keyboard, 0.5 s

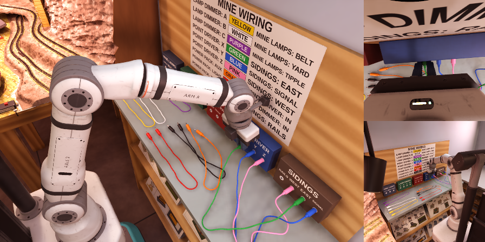R 177 638 556, 21 97 13, 52 0 -86, 11. Camera 727, -1 69 72, 100 2 0

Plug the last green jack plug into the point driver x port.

> a1 s1 z15
